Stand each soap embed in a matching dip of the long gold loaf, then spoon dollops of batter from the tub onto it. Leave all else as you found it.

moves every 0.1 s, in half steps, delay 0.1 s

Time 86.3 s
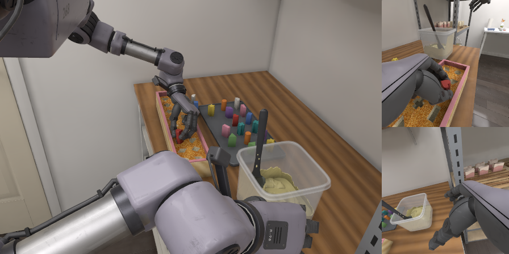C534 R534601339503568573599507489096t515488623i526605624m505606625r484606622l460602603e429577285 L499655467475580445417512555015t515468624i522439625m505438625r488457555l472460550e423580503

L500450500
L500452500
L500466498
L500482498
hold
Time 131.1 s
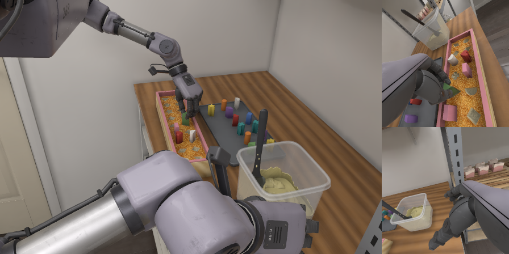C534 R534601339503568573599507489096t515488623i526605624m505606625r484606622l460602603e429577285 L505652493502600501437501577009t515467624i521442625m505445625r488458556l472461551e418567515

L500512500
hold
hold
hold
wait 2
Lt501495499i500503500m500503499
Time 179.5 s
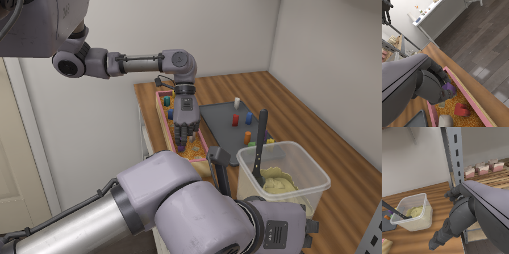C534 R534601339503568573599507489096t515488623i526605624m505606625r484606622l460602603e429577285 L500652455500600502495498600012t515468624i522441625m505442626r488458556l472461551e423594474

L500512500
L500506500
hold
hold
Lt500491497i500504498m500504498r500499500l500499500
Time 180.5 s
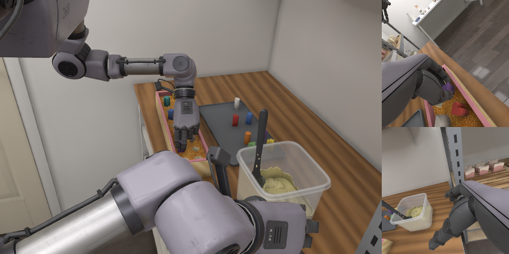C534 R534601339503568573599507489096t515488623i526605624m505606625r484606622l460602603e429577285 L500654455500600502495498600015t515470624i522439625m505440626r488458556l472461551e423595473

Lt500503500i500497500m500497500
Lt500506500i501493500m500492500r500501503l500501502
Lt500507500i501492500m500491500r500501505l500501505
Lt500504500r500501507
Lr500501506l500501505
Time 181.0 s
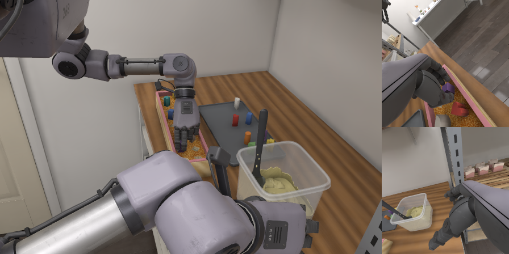C534 R534601339503568573599507489096t515488623i526605624m505606625r484606622l460602603e429577285 L500654455500600502495498600030t515476624i522431625m505432626r489459560l473462554e423595473

Lr500501504l500500504
Lr500500503l500500503
hold
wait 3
L500496500
L502490500
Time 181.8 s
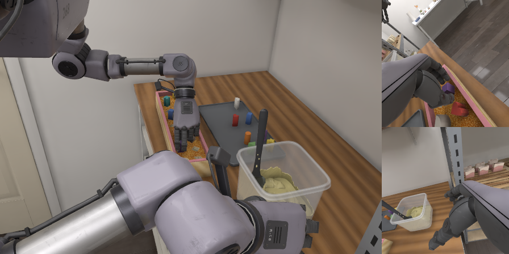C534 R534601339503568573599507489096t515488623i526605624m505606625r484606622l460602603e429577285 L500654455500600502495498600032t514477624i523430625m505430626r489460566l473462559e423595473

L510474502
L524460505500496500500
L559462513500488500500
L593476519500480500500
L617490524498476500500
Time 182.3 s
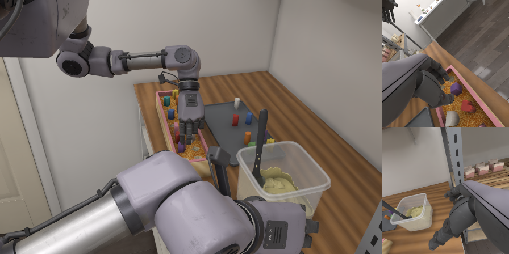C534 R534601339503568573599507489096t515488623i526605624m505606625r484606622l460602603e429577285 L505648456500600502491498600032t514477624i523430625m505430626r489460566l473462559e427595476

L627496526498474500500
L633498529500474500500
L633498527500474498500
L631500527500474498500
L635500529500472498500
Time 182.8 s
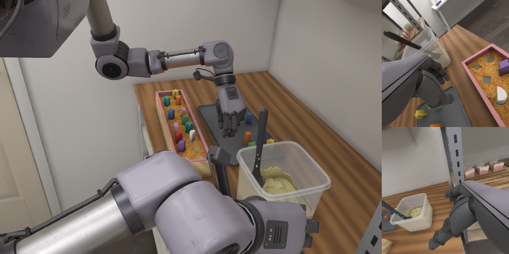C534 R534601339503568573599507489096t515488623i526605624m505606625r484606622l460602603e429578285 L534646462499600501472499596032t514477624i523430625m505430626r489460566l473462559e454596476

L635500527500472498500
L627506526500474498500
L607528521500478498500
L581550516502484498500
L542558508502492498500
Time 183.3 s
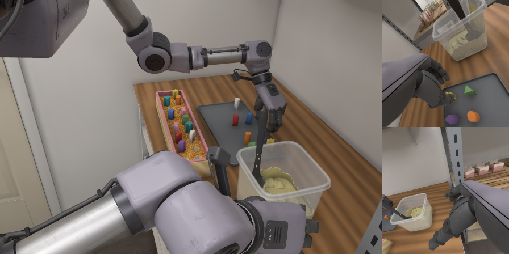C534 R534601339503568573599507489096t515488623i526605624m505606625r484606622l460602603e429578285 L570648470499600499449501586032t514477624i523430625m505430626r489460566l473462559e483588473

L516550503502496498500
L500530500
L498514500
hold
hold
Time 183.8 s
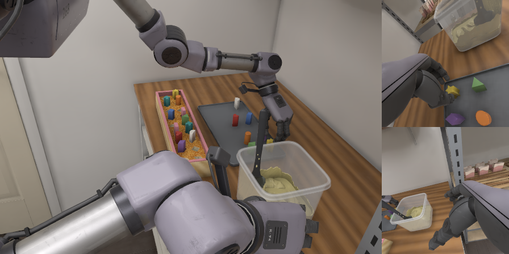C534 R534601339503568573599507489096t515488623i526605624m505606625r484606622l460602603e429577285 L575658471500600500445500584032t514477624i523430625m505430626r489460566l473462559e492583470

L500514502t501498500i500502500m500503500
L502524504500502500500t501494500i500505500m500506500
L502526502m500506500
L502518500t500495500i500505500m500506499
Lt500496500i500505500m500506499
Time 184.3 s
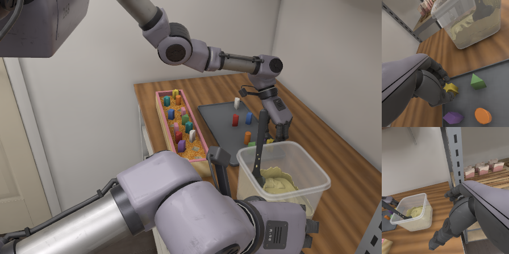C534 R534601339503568573599507489096t515488623i526605624m505606625r484606622l460602603e429577285 L576662471500600500446500584023t515472624i522434625m505435626r489460566l473462559e495581470

L500504500t500496500i500505500m500506500
Lt500496500i500505500m500505500
Lt500495500i500505500m500505500
Lt499500500m500500499
Lt500495498i500502499m500502499r500500499
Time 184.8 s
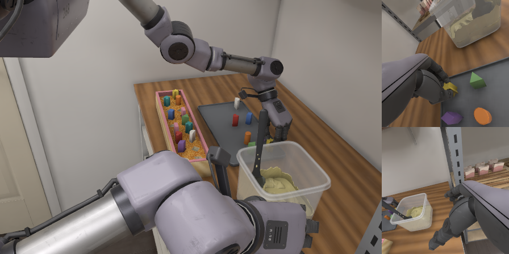C534 R534601339503568573599507489096t515488623i526605624m505606625r484606622l460602603e429577285 L576663471500600500446500584012t515468625i522440626m505442626r489460566l473462559e497580470

Lt501490497i500503498m500504498r500500497l500500498
L500496500
L500474500i500504499m500505498r500500497l500500497
L498448502500498500500r500500497
L486426509500490500500t500492498r500500497l500500498
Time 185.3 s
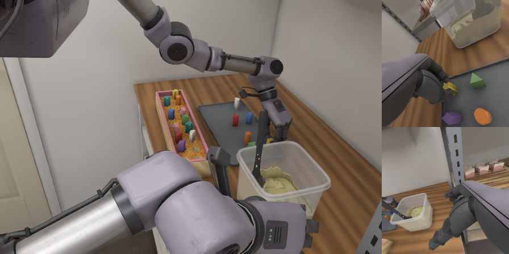C534 R534601339503568573599507489096t515488623i526605624m505606625r484606622l460602603e429577285 L576661471500600500446500584010t515466624i522441625m505442625r489460563l473462557e495581470

L469412518500480500500t501491497i500505498r500500497l500500498
L442416529500466500500t501489497i500506498m500506498r500499497l500500498
L412436544500448500500r500499497l500499498
L385458554500432502500m500506497l500499498
L371482562498424502500r500499498l500499498
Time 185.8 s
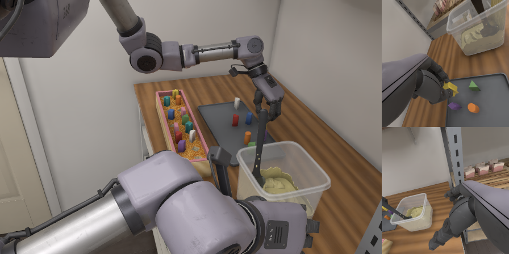C534 R534601339503568573599507489096t515488623i526605624m505606625r484606622l460602603e429577285 L565642477501600501428500569010t515466624i521441625m505443626r488459558l473462554e470592478

L373494560498424500500l500499498
L373500562500424500500
L373502562500422500500
L371502564500420500500
L373500562500422498500
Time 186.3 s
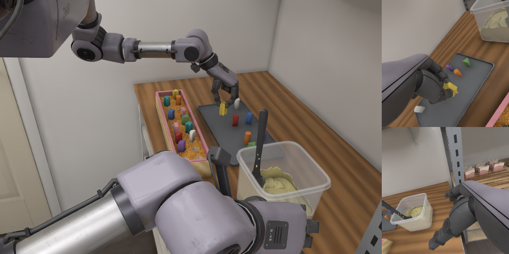C534 R534601339503568573599507489096t515488623i526605624m505606625r484606622l460602603e429577285 L533639492499600500400499509009t515467624i521441625m505443625r488458556l472461551e428588493

L375500562502424498500
L377502562502426500500
L375502564500424500500
L389504557500432500500
L420512542502450500500
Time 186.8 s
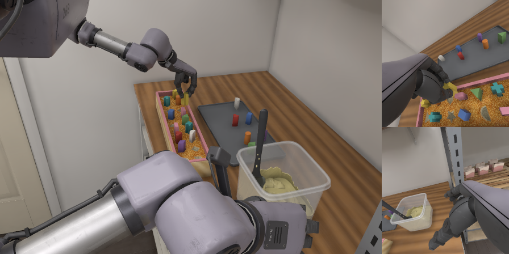C534 R534601339503568573599507489096t515488623i526605624m505606625r484606622l460602603e429577285 L501639508500600499416500445009t515467624i521441625m505443625r488458556l472461551e402567505

L449516525502468500500
L475512513
hold
hold
hold
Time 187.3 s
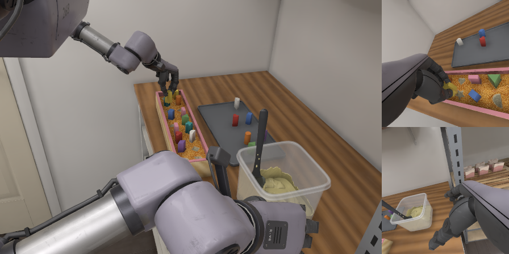C534 R534601339503568573599507489096t515488623i526605624m505606625r484606622l460602603e429577285 L489641514501600500432500426009t515467624i521441625m505443625r488458556l472460551e397561506

L502514500504506502500
L502528502506510502500
L502538500504508502500
L500538500
L502532500
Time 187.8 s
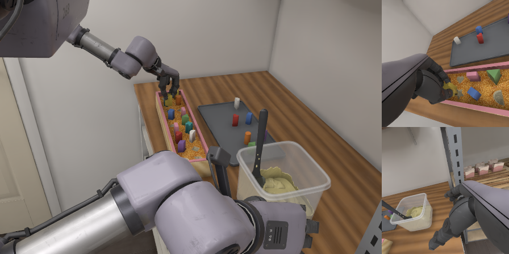C534 R534601339503568573599507489096t515488623i526605624m505606625r484606622l460602603e429577285 L489646514499600503429501430009t515467624i521441625m505443625r488458556l472460551e396566501

L500526500
L500520500
L500518500
L500514500
L500512502
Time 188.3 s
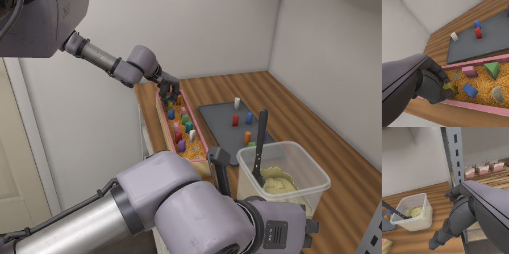C534 R534601339503568573599507489096t515488623i526605624m505606625r484606622l460602603e429577285 L489653514499600503429501430009t515467624i521441625m505443625r488458556l472461551e397572495

L500508500
hold
hold
Lt501491498i500504499m500504499r500499500l500499500
L498502500t500497499i500501499m500501499r500499500
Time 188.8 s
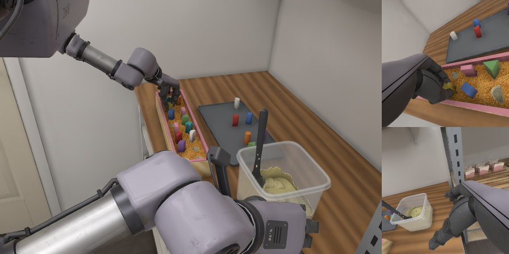C534 R534601339503568573599507489096t515488623i526605624m505606625r484606622l460602603e429577285 L489654514499600503429501430009t515467624i521441625m505443625r488458556l472460551e397573494

Lt500501500i500499500m500500499r500501500l500501500
Lm500499500r500501500l500501500
L500502500t500501500i500499500
Lt500501500i500499500m500499500
Lt500503500i500497500m500497500
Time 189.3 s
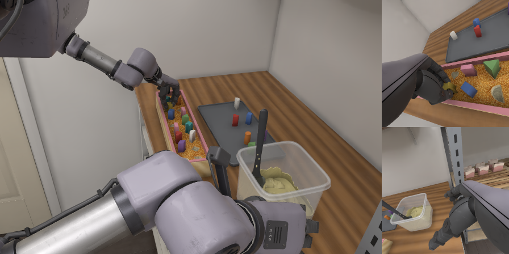C534 R534601339503568573599507489096t515488623i526605624m505606625r484606622l460602603e429577285 L489655514499600503429501430013t515468625i522440625m505441625r488458556l472461551e397573494

Lt500507500i501493500m500491500r500501503l500501502
Lt500507500i501492500m500489500r500501505l500501504
Lm500493500r500502506l500501505
Lr500501506l500501505
Lr500500505l500501504
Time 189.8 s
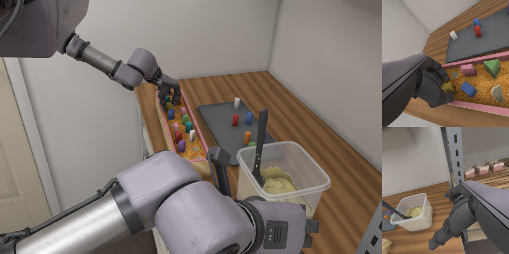C534 R534601339503568573599507489096t515488623i526605624m505606625r484606622l460602603e429577285 L489655514499600503429501430029t515475624i522431625m505431625r489460562l473462556e397573494

hold
hold
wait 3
L500496500t499501500
L502490500
L508474504500502500500
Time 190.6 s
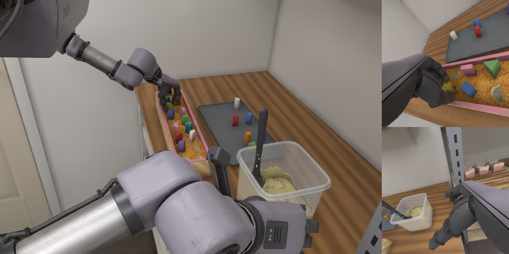C534 R534601339503568573599507489096t515488623i526605624m505606625r484606622l460602603e429577285 L489654514499600503429501430030t515476624i522431625m505431625r489460566l473463559e397573494

L522462509500504500500
L551462521500512500500t501500500
L583472532498518500500l500500501
L608486543498522500500
L616496546498524500500
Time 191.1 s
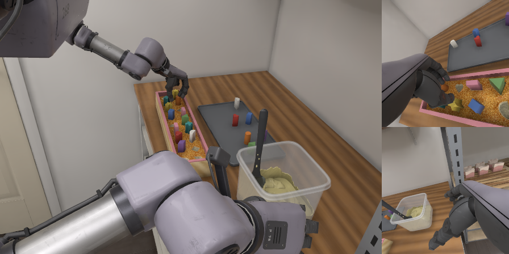C534 R534601339503568573599507489096t515488623i526605624m505606625r484606622l460602603e429577285 L499647518499600502424501435031t515476624i522431625m505431625r489460566l473463559e403570504

L620498546500524498500
L620498548500524498500
L620500548500526500500
L620500546498526500500
L620500546500526500500
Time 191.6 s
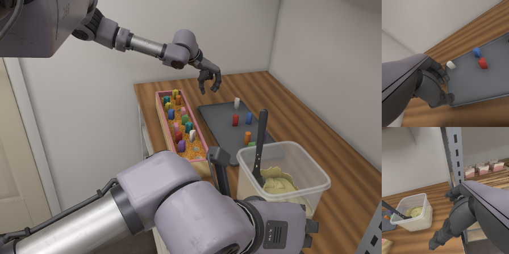C534 R534601339503568573599507489096t515488623i526605624m505606625r484606622l460602603e429578285 L529647530500600501412500453031t515476624i522431625m505431625r489460566l473463560e429579506

L616506546500524498500
L596528539500520498500
L571550530500516500500
L539558514
L514548503
